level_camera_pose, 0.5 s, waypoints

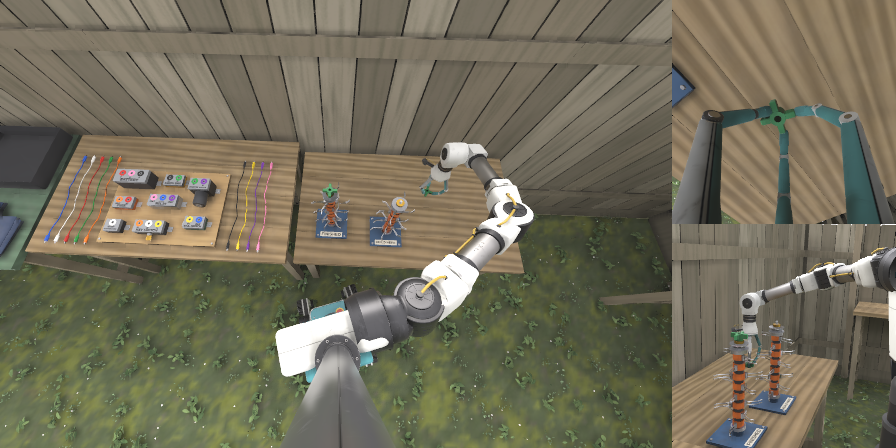R 442 1093 593, 1 100 0, 92 -1 40, 36, tips 0 -25 198, 20 12 198, -22 13 199. Base. Camera 1164, -1 93 36, 100 1 0
R611773398501600500592499540036t500500500i500500500m500500500 B500500500

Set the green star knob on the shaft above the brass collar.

R591729377500600500590500543021t500520495i476485491m523483491
